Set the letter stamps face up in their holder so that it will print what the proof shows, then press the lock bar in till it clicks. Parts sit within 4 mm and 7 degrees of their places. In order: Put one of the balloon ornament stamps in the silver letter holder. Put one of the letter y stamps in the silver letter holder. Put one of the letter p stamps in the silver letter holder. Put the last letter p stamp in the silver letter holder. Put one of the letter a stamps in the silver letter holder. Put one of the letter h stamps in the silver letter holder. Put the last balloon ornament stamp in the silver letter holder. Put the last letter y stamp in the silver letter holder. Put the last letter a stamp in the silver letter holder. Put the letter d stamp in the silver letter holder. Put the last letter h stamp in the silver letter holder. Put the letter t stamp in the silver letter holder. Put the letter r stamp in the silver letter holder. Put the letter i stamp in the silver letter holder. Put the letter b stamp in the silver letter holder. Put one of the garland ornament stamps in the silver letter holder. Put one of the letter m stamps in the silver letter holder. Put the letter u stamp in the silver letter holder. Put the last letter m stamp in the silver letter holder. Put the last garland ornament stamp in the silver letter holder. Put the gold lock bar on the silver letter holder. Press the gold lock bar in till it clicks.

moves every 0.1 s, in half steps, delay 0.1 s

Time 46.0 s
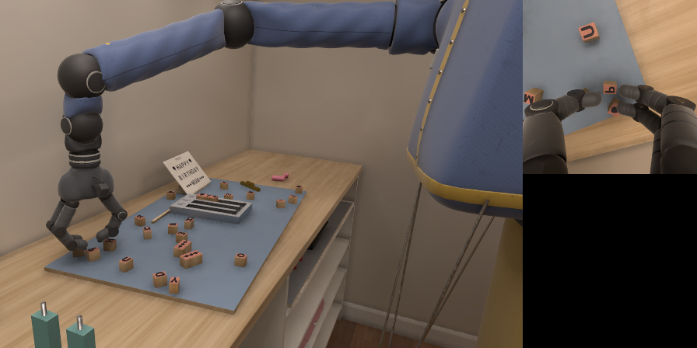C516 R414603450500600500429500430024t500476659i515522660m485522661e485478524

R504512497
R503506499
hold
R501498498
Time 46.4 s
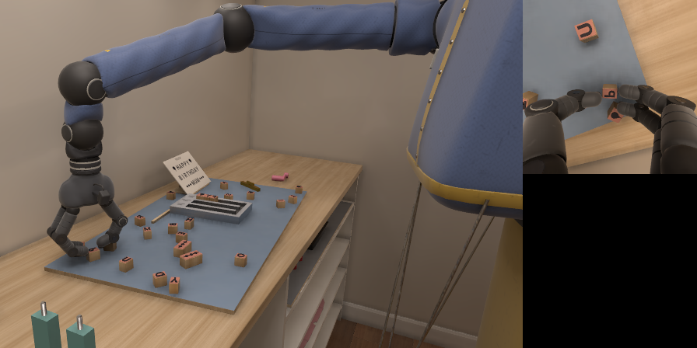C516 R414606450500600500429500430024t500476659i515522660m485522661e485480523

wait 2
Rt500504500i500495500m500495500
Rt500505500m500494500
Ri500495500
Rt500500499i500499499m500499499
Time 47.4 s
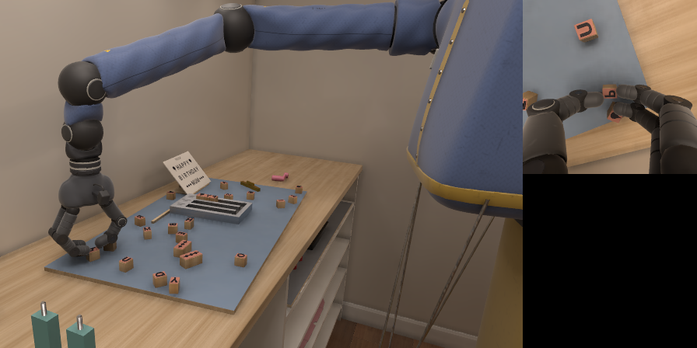C516 R414606450500600500429500430015t500479658i515519660m485516659e485480523

R503474499500498500500i500496499m500499500
R511454508500494500500m500499500e500468513
R523442521500486500500t500503499e503452533
R537446545500460500500i500495498m500499500
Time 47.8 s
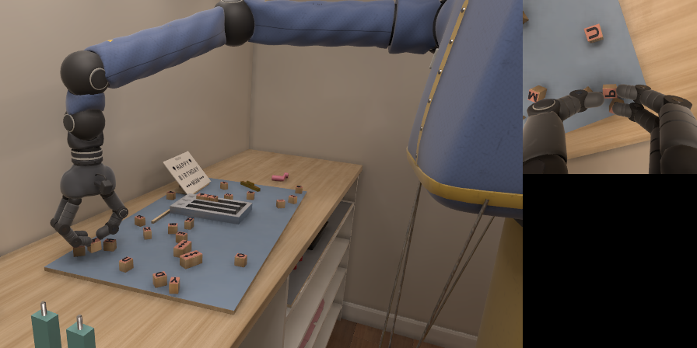C516 R415599451500600500431500427015t500480658i515519661m485515659e485476525

R550460563500434500500
R553472570501420498500
R550480563501414498500e520446559
R550484559501410498500
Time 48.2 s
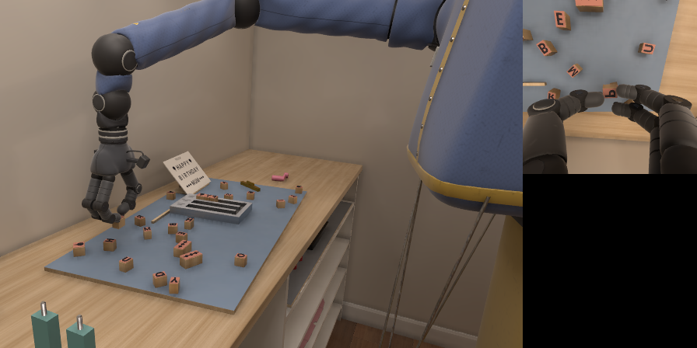C516 R425591465499600500475500403014t500480658i515519661m485514659e488464541

R550486559501410498500
R549488561501412498500
R549492561501414498500e524454545
R549494561501412498500e526450544
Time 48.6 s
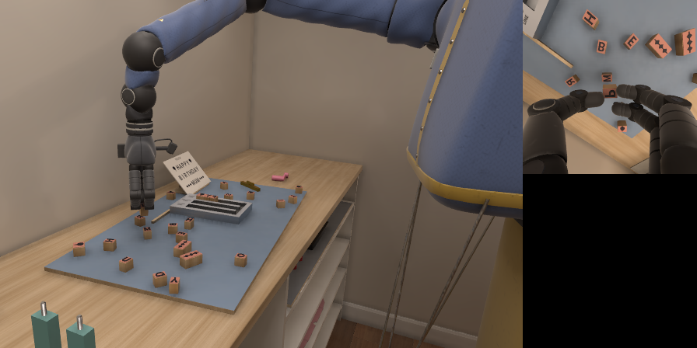C516 R436589479499600500541500409014t500480658i515519661m485514659e494452554

R547492560500412500500e527456542
R549494561500412500500e529460543
R549494561501414498500e529458539
R549496561501412498500e528462536
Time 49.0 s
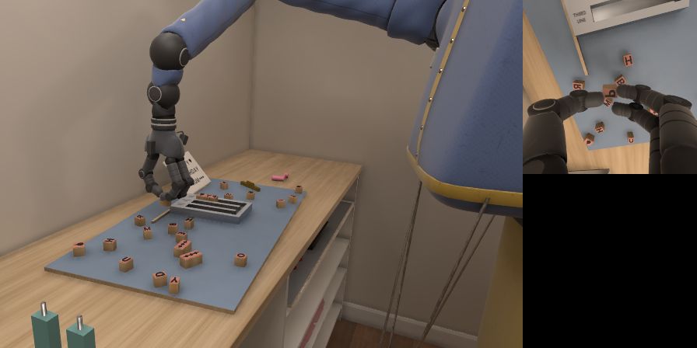C516 R446588492499600500589500454014t500480658i515519661m485514659e500441563

R549498561500410500500e530464537
R549500561500412500500e529466534
R549500561502412501500e529468530
R548500562502412501500e531468531
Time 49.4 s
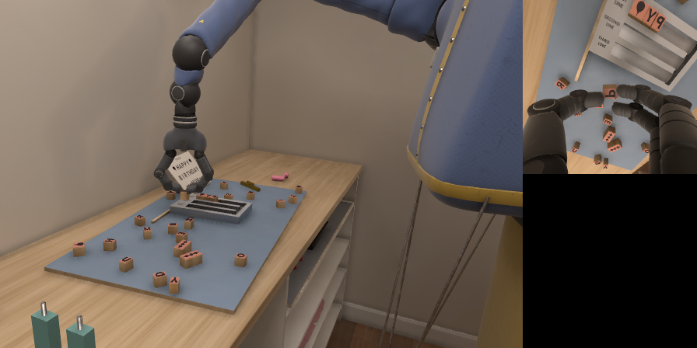C516 R457589507500600500598500520014t500480658i515519661m485514659e507431571

R549502561500414500500e529472530
R549504561501412498500e527474526
R549506561502414501500e530482532
R550510563500424500500e541516568
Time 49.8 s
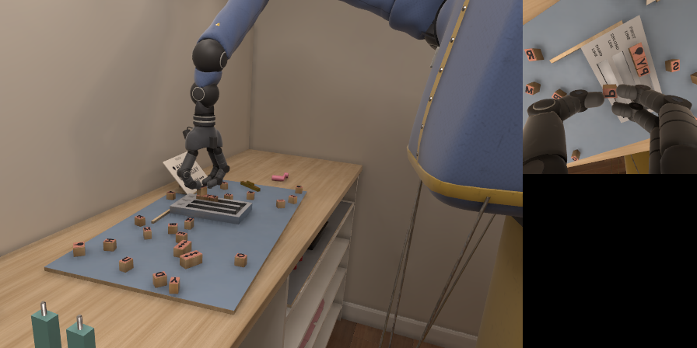C516 R467590520500600500564500576014t500480658i515519661m485514659e514424577

R551512566500438500500e551550598
R545520556501460498500e545562590
R532520538501482498500e533558565
R517514518e520546543
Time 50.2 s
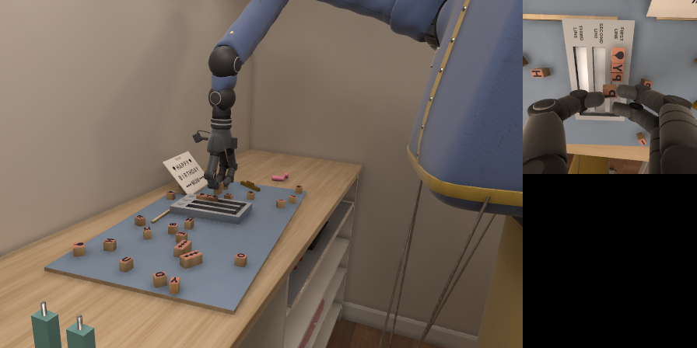C516 R477594534500600499530501595014t500480658i515519661m485514659e524430595

R507508504e508534523
Re501522510
hold
hold
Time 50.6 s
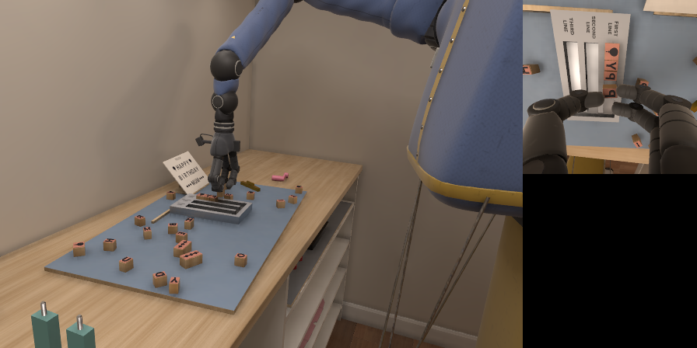C516 R478596535501600500529500596014t500480658i515519661m485514659e527437601

hold
hold
hold
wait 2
R501500498501504503500e504516509
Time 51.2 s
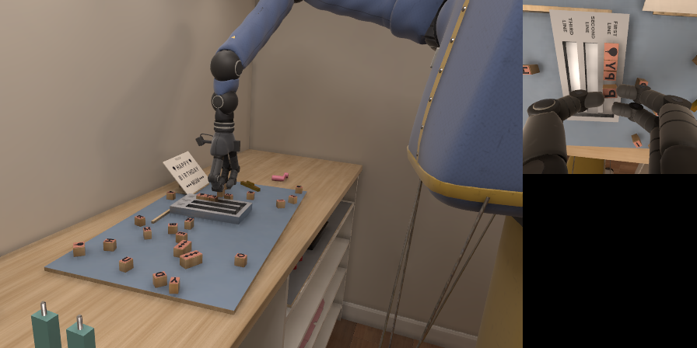C516 R478596535501600500529500596014t500480658i515519661m485514659e527437601

R499502497501508503500e507528517
R499506497500508500500e503534515
R501510498500506500500e503536515
R502514496e502536513
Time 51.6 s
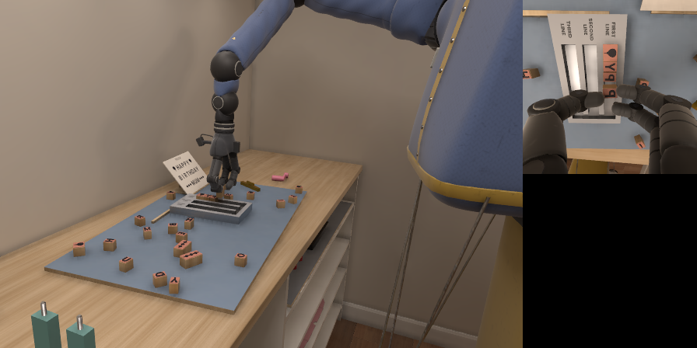C516 R478597535500600500533500594014t500480658i515519661m485514659e528441603

R501512498e504534514
R501512498e504536514
R499510497e504536514
R499508497e503534511
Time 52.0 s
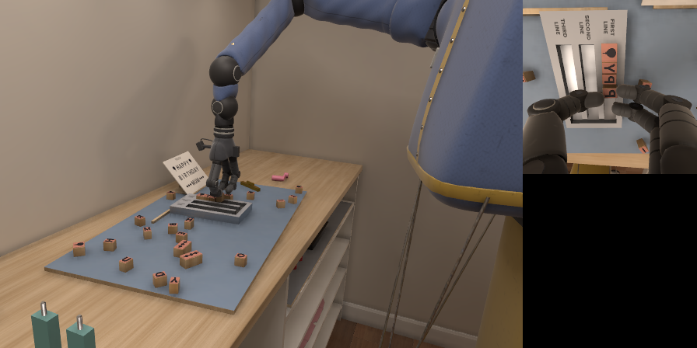C516 R478600535500600500535500594014t500480658i515519661m485514659e529448606

R498504499e504526509
R499502497e504530509
R499500497e509528514
Re505516507
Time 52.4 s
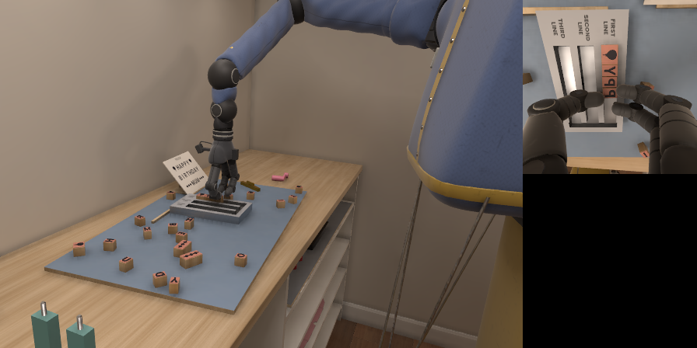C516 R477602535500600500534500594014t500480659i515519661m485514659e529454608

R501498498
hold
hold
Ri500496498
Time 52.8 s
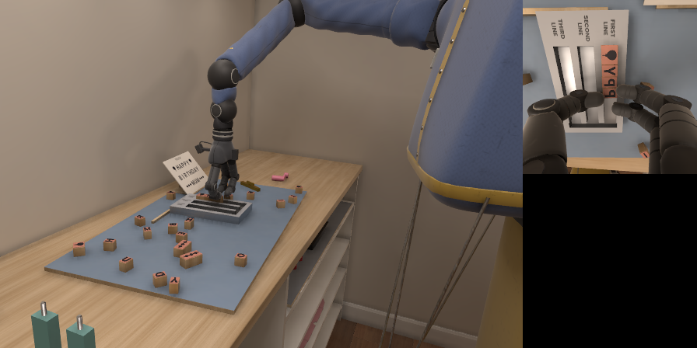C516 R477602535500600500534500594014t500480659i515519661m485514659e530455608

Rt500501500i500498500
Rt500499500i500501500m500501500
Rt500497500i500502500m500502500
Rt500496500i500504500m500504500
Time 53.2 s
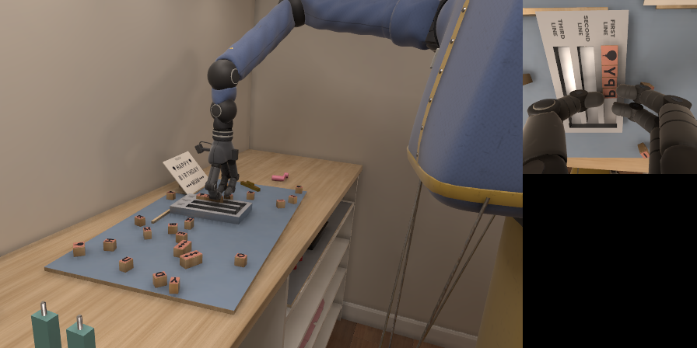C516 R477602535500600500534500594015t500479659i515519661m485514659e530455608

Rm500506501
Rm500506501
Ri500501499
R502496496i500500499
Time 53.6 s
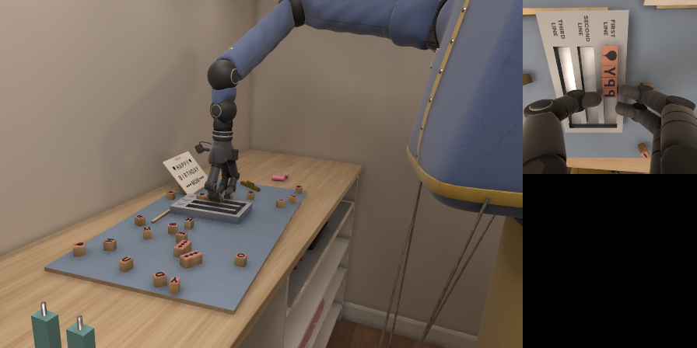C516 R477602535500600500534500594023t500476659i515522661m485520659e530455608

R502488496e507508508
R502476501e513514514
R501460510500504500500e527510526
R500448525500508500500e533498527
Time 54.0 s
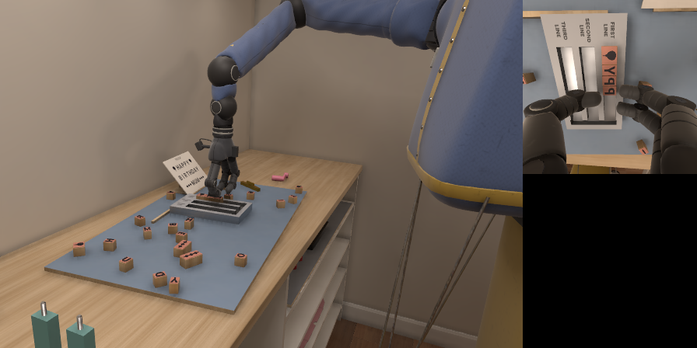C516 R477599536500600500535500594024t500476659i515522660m485522660e531456610

R498448554500518500500e545488534
R496454580500528500500e560484544
R495468597501534498500e564494546
R494482604501536498500e560502541
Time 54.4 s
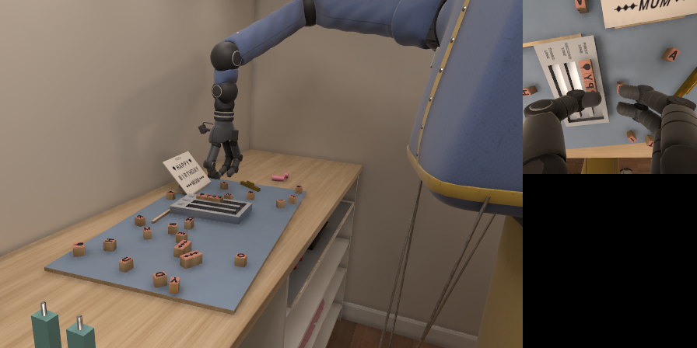C516 R476589550499600500549501587024t500476659i515522660m485522660e542453618

R492498607500534500500e555510537
R494506604500534500500
R496516591502530501500
R497526578503524499500
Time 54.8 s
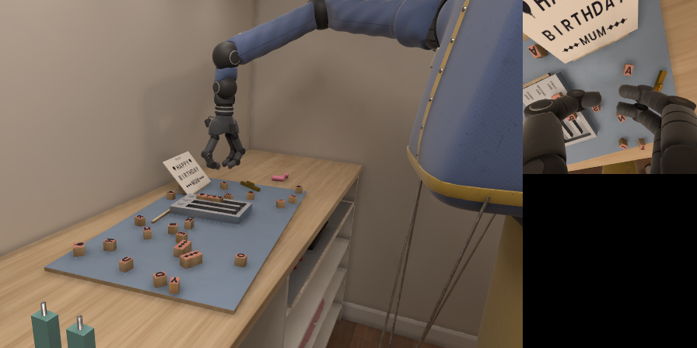C516 R475589573500600499571501571024t500476659i515522660m485522660e555455627

R498532554503516499500
R498530529
R501520512
R502508501
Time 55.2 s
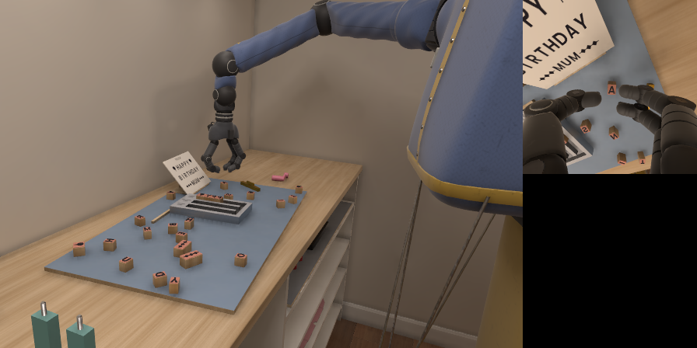C516 R474596584501600500577500564024t500476659i515522660m485522660e558459629

hold
R502498496
hold
hold
hold
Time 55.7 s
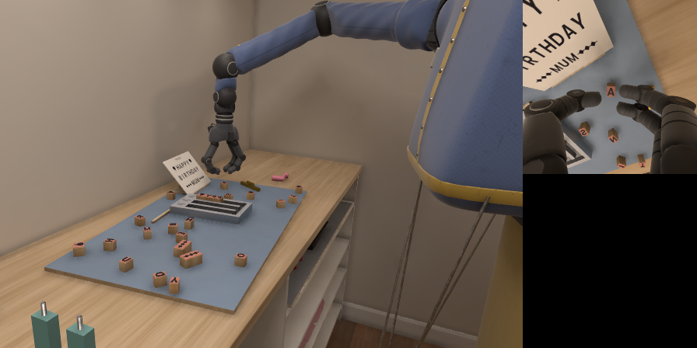C516 R474597584500600500577500564024t500476659i515522660m485522660e558460629

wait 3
R506504497t500504500i500497500m500498501
R509514496t500503499i500499499m500499500
R509522496t500503500i500497500m500498500e499512502
R507524495t500501500i500499500e499514502
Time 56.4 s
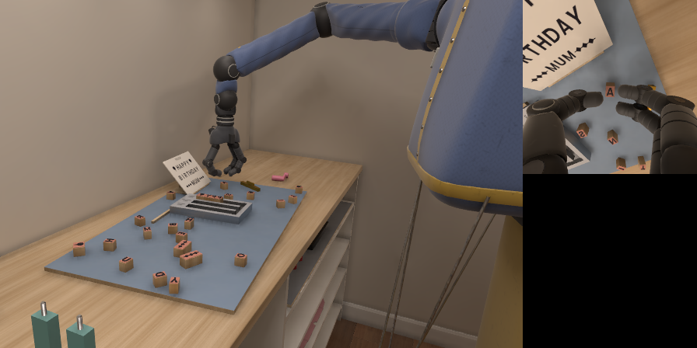C516 R475600584500600500577500564020t500478658i515521660m485521660e558461630

R505522496e499520502
R505520496i500499500m500499500e501526503
R502510496e503528504
R503504499e508524507
